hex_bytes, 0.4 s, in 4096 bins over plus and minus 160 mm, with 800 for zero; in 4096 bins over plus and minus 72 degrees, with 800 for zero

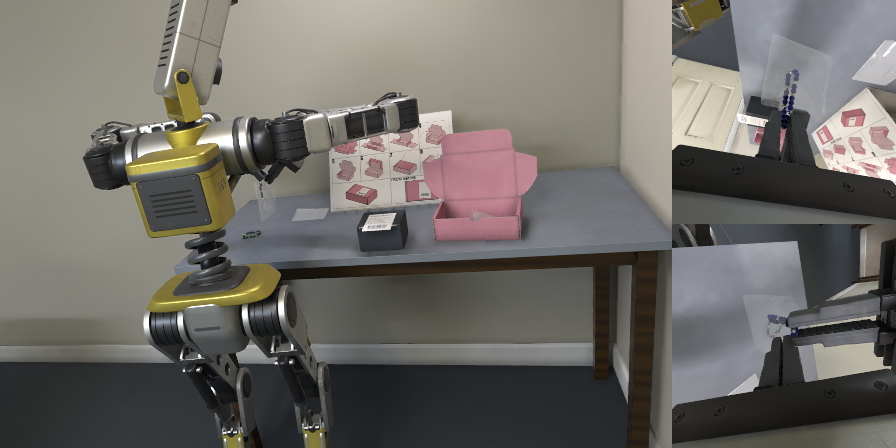R -264 371 1464, -68 71 17, -69 -70 17, 1. L -284 353 1448, 56 82 -13, 24 0 97, 9. Base. Camera 571, -6 35 94, 98 17 0

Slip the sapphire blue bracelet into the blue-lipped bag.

80083E7C2800800800FFF7D68007C2800800800FFF800800800
